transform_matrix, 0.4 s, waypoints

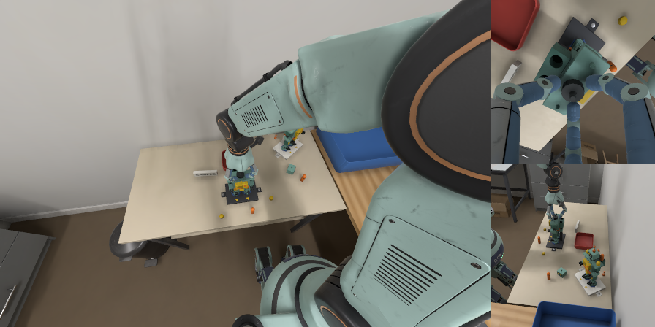R 326 207 182, 0 0 -100, -99 -16 0, 35, tips 0 -26 146, 22 13 146, -22 13 146. Base. Camera 43 206 705, 53 -3 -85, -6 -100 0
matrix: 0.164 -0.986 0.001 0.326 -0.986 -0.164 -0.002 0.207 0.002 0.000 -1.000 0.182; gripper: 0.035; thumb: 0.000 -0.026 0.146; index: 0.022 0.013 0.146; middle: -0.022 0.013 0.146
base: 0.000 0.000 0.000

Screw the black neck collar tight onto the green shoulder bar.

matrix: 0.357 -0.934 0.001 0.326 -0.934 -0.357 -0.002 0.207 0.002 0.000 -1.000 0.182; index: 0.022 0.012 0.146
